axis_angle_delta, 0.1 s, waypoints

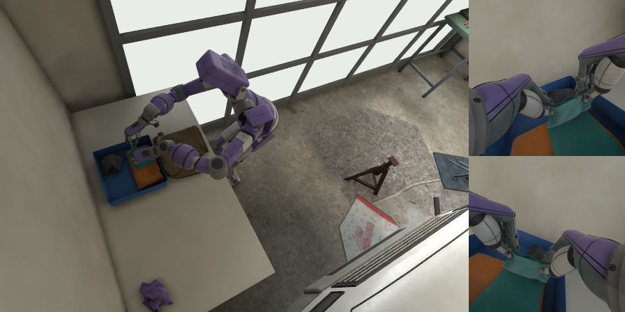R 681 -54 123, 27 31 -91, 96 -1 28, 0, tips 15 38 125, 22 51 126, 3 50 127, -13 47 122. L 681 33 121, 26 -32 -91, -96 0 -28, 0, tips 17 -42 125, 26 -52 126, 5 -50 126, -13 -47 122. Base. Camera 681 781 1469, -33 -36 -87, -88 44 15

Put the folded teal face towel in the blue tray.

right position: -2.0 0.0 -1.7; rotation: -0.03 -0.99 0.12 2.3; thumb: 0.3 3.1 -1.4; index: -0.3 -1.7 -0.7; middle: 0.2 -1.1 -0.6; ring: 0.0 0.0 0.0
left position: -2.0 0.0 -1.5; rotation: 0.03 -1.00 -0.08 2.3; gripper: 0.1; thumb: 0.1 -2.8 -1.3; index: -0.7 1.7 -0.8; middle: 0.0 0.8 -0.5; ring: 0.0 0.0 0.0
base: 0.0 0.1 0.1
